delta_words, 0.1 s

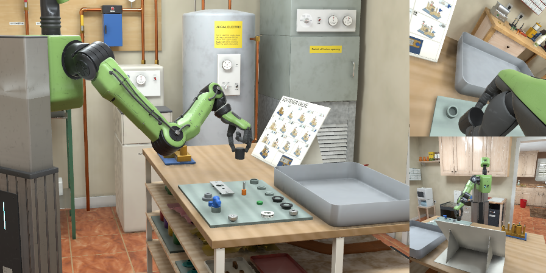R 128 439 2128, 0 100 0, 98 0 -19, 17, tips 15 25 124, 15 69 126, 6 44 66, -10 42 59. Base. Camera 1401, 0 18 98, 100 0 0

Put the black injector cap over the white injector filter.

R right 0 tipaway 0 close 15t501507499i501494498m500500500r500500500 B500500523
